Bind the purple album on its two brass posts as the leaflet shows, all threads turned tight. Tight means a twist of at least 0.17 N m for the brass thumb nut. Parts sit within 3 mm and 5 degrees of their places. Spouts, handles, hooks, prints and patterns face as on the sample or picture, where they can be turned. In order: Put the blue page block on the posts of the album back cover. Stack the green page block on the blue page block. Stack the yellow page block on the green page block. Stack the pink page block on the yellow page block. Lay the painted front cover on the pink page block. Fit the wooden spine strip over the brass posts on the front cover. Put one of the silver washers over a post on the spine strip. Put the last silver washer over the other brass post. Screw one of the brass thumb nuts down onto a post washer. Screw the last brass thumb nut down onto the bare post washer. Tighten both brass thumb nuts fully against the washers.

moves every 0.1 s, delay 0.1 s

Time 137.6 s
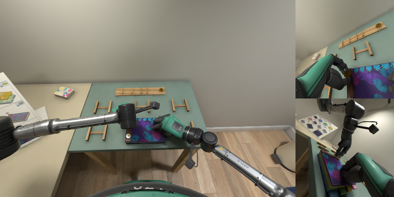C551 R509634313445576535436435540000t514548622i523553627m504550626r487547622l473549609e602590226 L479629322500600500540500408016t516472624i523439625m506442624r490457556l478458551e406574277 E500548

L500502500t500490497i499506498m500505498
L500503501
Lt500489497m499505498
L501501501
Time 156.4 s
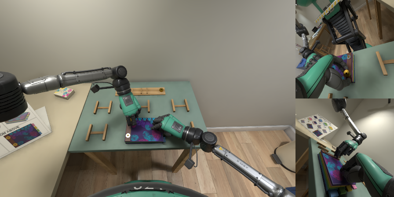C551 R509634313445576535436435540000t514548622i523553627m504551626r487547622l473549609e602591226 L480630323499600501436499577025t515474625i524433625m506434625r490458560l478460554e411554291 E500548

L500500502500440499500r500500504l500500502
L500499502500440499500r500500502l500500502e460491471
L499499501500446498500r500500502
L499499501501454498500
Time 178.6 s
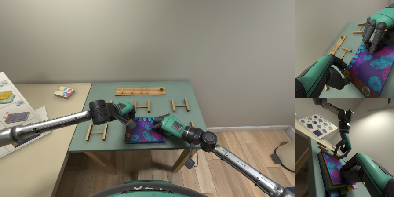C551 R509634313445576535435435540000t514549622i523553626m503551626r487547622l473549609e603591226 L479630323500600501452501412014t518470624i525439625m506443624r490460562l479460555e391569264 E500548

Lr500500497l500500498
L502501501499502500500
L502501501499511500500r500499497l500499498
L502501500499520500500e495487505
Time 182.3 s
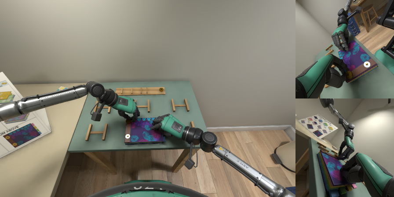C551 R509634313444576535436435540000t514549621i523553626m504552626r487547622l473549609e602591226 L481630323501600500400501495008t509460620i524436625m506437624r490460562l479461556e393561274 E500548

L497502499t510522502r500500502l500500503
Lt505506501r500500502
Lt500497500r500500501
Lt498493500
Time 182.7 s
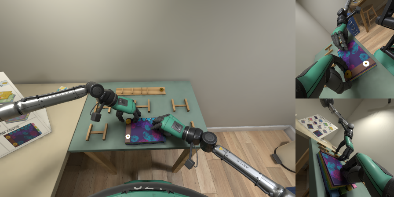C551 R509634313445576535436435540000t514549621i523553626m503552627r487547622l473549609e602591226 L480630323500600500400500495039t517483624i524429625m507429625r490460566l478461560e393561274 E500548

hold
hold
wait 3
L500500500
L500500499
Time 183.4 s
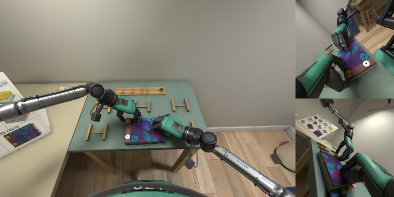C551 R509634313445576535435435540000t514549621i523553626m504552627r487547622l473549609e602591226 L480630323500600500400500495034t515478624i524429625m507429625r490460566l478461560e393561274 E500548

L501501498
L501501498
hold
hold
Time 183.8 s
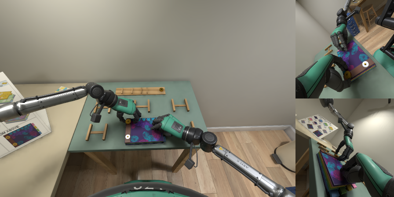C551 R509634313445576535436435540000t514549621i523553626m504552627r487547622l473549609e602591226 L480630322500600500400500495034t515478624i524429625m507429625r490460566l478461560e393561273 E500548

hold
R502509502 L498500499t500497500i500503500m500504500
R502510502 L496500498t500496500i500504500m500505500
R502511501 Lm500505500
Lt500496500i500504500m500505500
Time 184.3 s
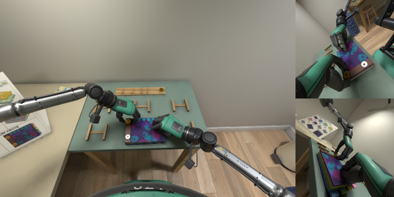C551 R509634313444576535436434539000t514549621i523553627m504552627r487547622l473549609e602591226 L479630321500600500400500495028t515475624i524432625m507433625r490460566l478461560e392560272 E500548

R502511502 Lt500496500i500504500m500505500
Lt500496500i500504500m500505500
Lt500501500i500504500m500505500
L500501501500502500500i500504500m500501500
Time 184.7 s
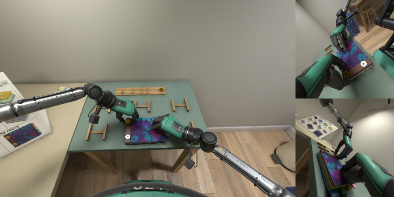C551 R509634313444575535436434539000t514549621i523553627m503552626r487547622l473549609e602591226 L479630321500600500400500495020t515472624i524436625m507438626r490460566l478461560e392560273 E500548

L500501501500508500500i500504500
L500501501500516500500t500499500i500499500m500502499e507499508
L500501501500520500500t501487497i499505498m499508497r500500499l501500499
L500500501500520500500t502477493i498509497m499512495r500500497l501500497
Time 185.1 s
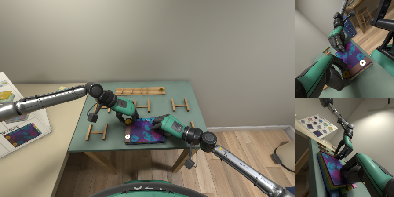C551 R509634313444575535436434539000t514549621i523553627m503552626r487547622l473549609e602591226 L479631321500600500401500510020t515473624i524438625m507439626r490460566l478461560e394561275 E500548

L500500501499513500500t502477493i498510497m499512495
Lt501478493m500512495r500500497
Lt500478493r500500497l501500497
Lt500475491i499511496m500513494
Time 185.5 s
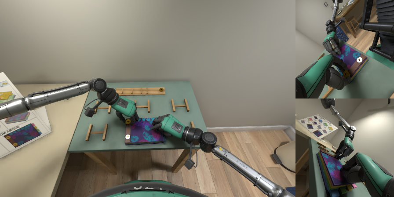C551 R509634313444575535436434539000t514549621i523553627m504552626r487547622l473549609e602591226 L479631321500600500403500525016t517471624i523439625m507440625r490460562l479461556e396561277 E500548

L500500501500501500500t499476491m499513494r500500497
R501512501 L500500501500508500500i499510496r500500497l500500498
L500500501500516500500t499474490i498511496m498514493l500500498
R500512501 L501500501500520500500t499471488i498512495m499516492r500499497l500499498
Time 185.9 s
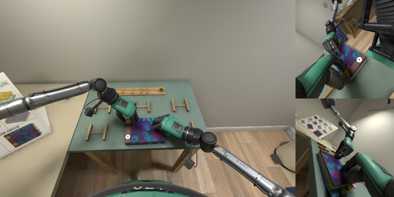C551 R509634313444575535436434539000t514549621i523553627m503552626r487547622l473549609e602591226 L479631321500600500406500535015t518470624i523440625m506440625r490460559l479461553e398562278 E500548

L501500500499520500500t498470487i498513495
L500500500499513500500l500499499
Lt495470487r499499499l500499499
hold
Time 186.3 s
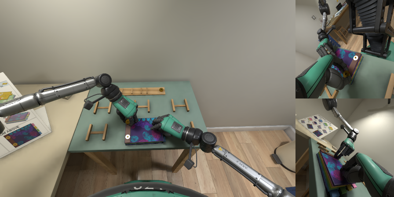C551 R508634313444575535436434539000t514549621i523553627m503552626r487547622l473549609e601591226 L479631321501600500414501552014t521470624i523440625m506442625r490459557l479460552e402563281 E500548

hold
L500500501500509501500t493470487r500498499l500499499
L500500501500516501500
L500500501500513500500
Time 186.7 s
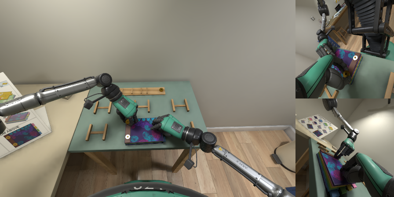C551 R509634313445575535436434539000t514549621i523553627m503552626r487547622l473549609e602591226 L479631321500600500418500558014t520470624i523440625m506442625r490458556l478459551e404563283 E500548

Lt492470487
L500500501
Lt491470487
L500500501500502500500
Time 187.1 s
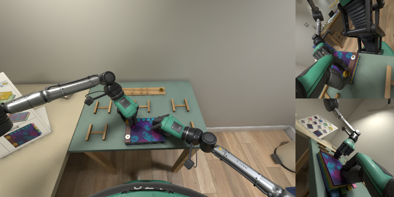C551 R509634313445575535436434539000t514549621i523553626m503552626r487547622l473549609e602591226 L479631321500600500423500564014t520470624i523440625m506442625r490457556l478458551e405563283 E500548

L500500501500509500500
L500500501500516500500t490470487e512497510
L500500501499513500500
hold
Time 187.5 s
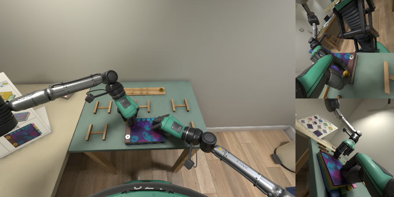C551 R509634313445575535436434539000t514549621i523553627m503552626r487547622l473549609e601591226 L479631321500600500433500574015t517470624i524440624m506441625r490457556l478458551e408562286 E500548

L501500502
Lt491470487i498511496
L501500502500502500500
L501500502500509500500
L501500502500515500500
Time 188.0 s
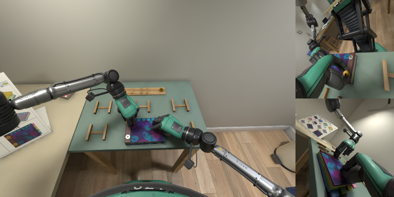C551 R509634313445575535436434539000t514549621i523553626m503552626r487547622l473549609e602591226 L479631321501600500435501576015t515471624i523440625m506441625r490457556l478458551e409562287 E500548

L500500501500512501500t501473489i498513495m499514493
R501511501 Lt517478492i498516494m499515493
Lt514490497i498513495
L496500504500500500500t513489497
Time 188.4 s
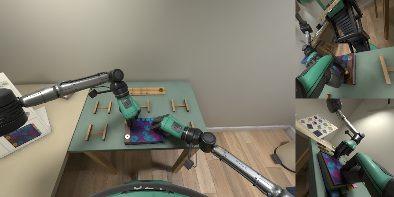C551 R508634313444575535436434539000t514549621i523553627m503553626r487547622l473549609e601591226 L479631320500600500446500584000t504450616i524444624m507446624r490457556l478458551e412563288 E500548

Lt512489496i497513495m498515493
Lt512488495i497514495m497516492
Lt511489496
Lt509498500i498506497m496509495r500501502l500501501
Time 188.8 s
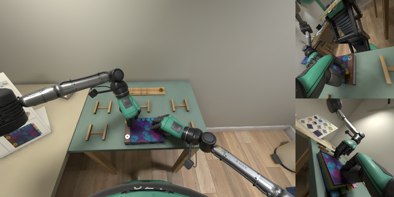C551 R508634313444575535436434539000t514549621i523553627m503553627r487547622l473549609e601591226 L480631320501600500446501584000t506449617i523444624m510445625r490457556l478458551e412563288 E500548

Lt505515505i500493500m498495499r500501504l501501503
Lt502529507i501486501m497482501r500503507l501502507
Lt502531507i501486501m499483500r500502508l501501505
Lt504535508i501487501l500501503
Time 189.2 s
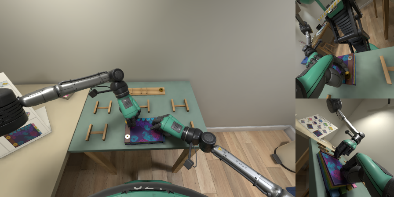C551 R508634313444575535436434539000t514549621i523553627m503553627r487547622l473549609e601591226 L480630320501600500446501584003t505453617i524435625m507435626r490459561l479460555e412562289 E500548

Lt508532505r500500502l500500502
Lt514517502i500497500r500500501
Lt507500501r500500501l500500502
Lt503493500
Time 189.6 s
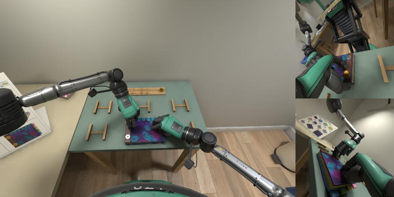C551 R509634313445575535436434539000t514549621i523553627m503552626r487547622l473549609e602591226 L479631321500600500446500584047t515489625i524427625m507427625r490460565l478460558e412562288 E500548

Lt498492500
hold
L500500501t499498500l501500501
hold
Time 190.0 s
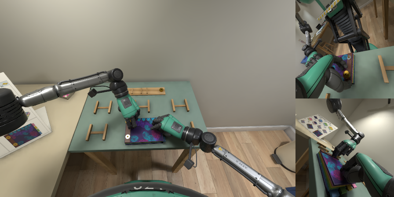C551 R509634313445575535436434539000t514549621i523553627m503552626r487547622l473549609e601591226 L479631321500600500446500584039t515481625i524427625m507427625r490460566l479461559e412562288 E500548

L500499501
L500498502
L500495502
L501488503500498500500
L503481505500495500500
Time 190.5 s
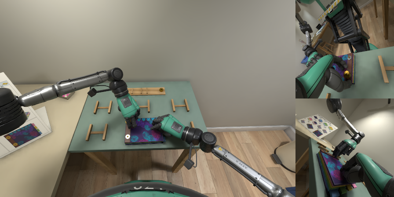C551 R509634313445575535436434539000t514549621i523553627m503552626r487547622l473549609e601591226 L479628321500600500445500583039t515481625i524427625m507427625r490460566l479461560e411561288 E500548

L507483511500489500500
L511490516500484500500
L513498519500481500500
L513501519500480500500e504499503
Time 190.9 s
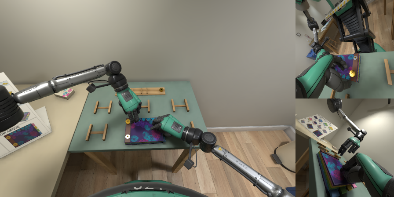C551 R509634313445575535436434539000t514549621i523553627m503552626r487547622l473549609e601591226 L482623325500600500432500573039t515481625i524427625m507427625r490460566l479461560e411561289 E500548

L513503519500480500500e503499503
L513502519500480500500
L513502519500480500500
L513502519501480499500
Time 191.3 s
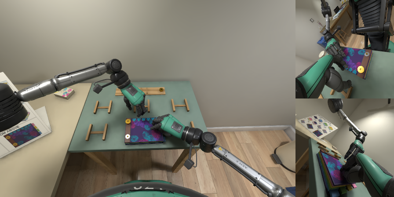C551 R509634313445575535436434539000t514549621i523553627m503553626r487547622l473549609e602591226 L488623332500600499414500551039t515481625i524427625m507427625r490460566l479461560e413560290 E500548

L513503519501480500500
L513503519500480500500
L513502519500481500500
L513502519500481499500
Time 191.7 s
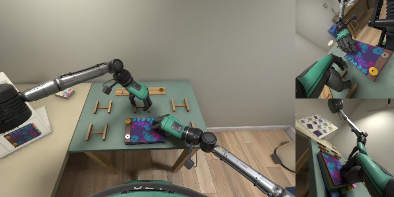C551 R509634313445575535436434539000t514549621i523553627m503552626r487547622l473549609e602591226 L494624341500600499402500521039t515481625i524427625m507427625r490460566l479461560e415561290 E500548

L513502519501480500500e504497503
L513503519501480500500
L513502519501480500500
L513503519500480500500
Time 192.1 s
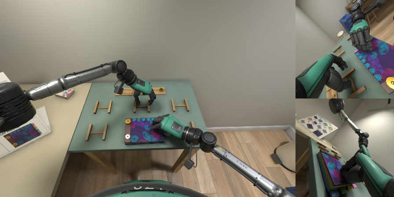C551 R509634313445575535436434539000t514549621i523553627m503552626r487547622l473549609e602591226 L499625347500600500400500497039t515481625i524427625m507427625r490460566l479461560e417561292 E500548

L513502519500480500500
L513502519501480500500
L513502519501480500500
L513502519501480500500
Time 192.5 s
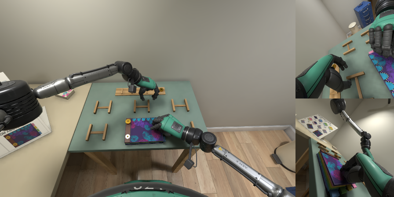C551 R509634313445575535436434539000t514549621i523553626m503552626r487547622l473549609e602591226 L505626355500600500406500465039t515481625i524427625m507427625r490460566l479461560e422560294 E500548

L513502519500480500500e514494507
L513503519500480500500e515494507
L513502519501480500500e517495506
L513502519501480500500e519498505
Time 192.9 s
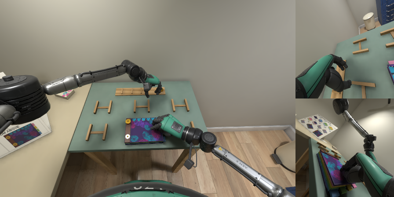C551 R509634313445575535436434539000t514549621i523553627m503553626r487547622l473549609e602591226 L509626362500600500418500443039t515481625i524427625m507427625r490460566l479461560e428558296 E500548

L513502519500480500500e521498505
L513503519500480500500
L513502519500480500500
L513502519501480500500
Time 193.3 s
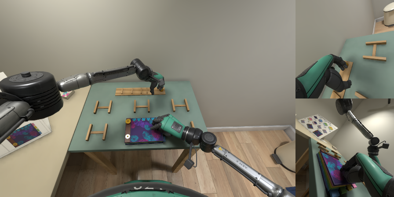C551 R509634313445575535436434539000t514549621i523553627m503553626r487547622l473549609e602591226 L515627369500600500437500422039t515481625i524427625m507427625r490460566l479461560e438558298 E500548

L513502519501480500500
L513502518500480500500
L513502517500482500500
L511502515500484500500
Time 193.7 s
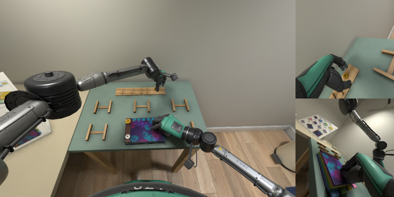C551 R509634313445575535436434539000t514549621i523553627m503552626r487547622l473549609e602591226 L520627376500600499461500408039t515481625i524427625m507427625r490460566l479461560e451558298 E500548

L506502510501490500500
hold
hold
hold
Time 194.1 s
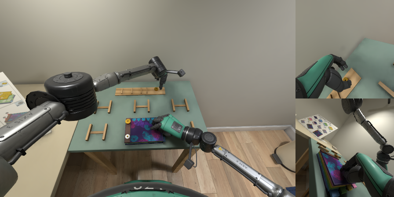C551 R509634313445575535436434539000t514549621i523553626m503552626r487547622l473549609e602591226 L522628379501600500472500404039t515481625i524427625m507427625r490460566l479461560e457558298 E500548

hold
hold
L491505503
L482511505
L479517505499500501500
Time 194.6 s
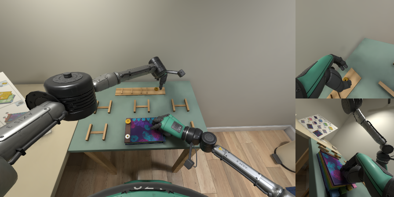C551 R508634313444575535436434539000t514549621i523553627m503552626r487547622l473549609e602591226 L519630380500600501472501404039t515481625i524427625m507427625r490460566l479461560e454559298 E500548

L484519504
L491518503
L497515502
hold
